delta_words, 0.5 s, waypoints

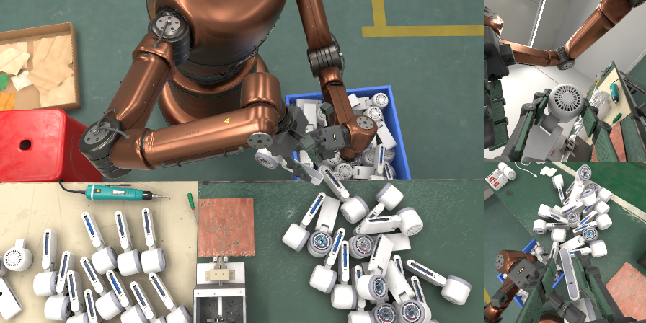R 150 1037 311, 45 86 -26, -49 0 -87, 40. L 71 1099 367, -91 -29 -30, -35 91 20, 59. Camera 1293, -1 96 30, 100 1 0

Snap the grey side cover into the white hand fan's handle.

R up 12 near 2 open 20 L right 0 tipaway 0 close 9
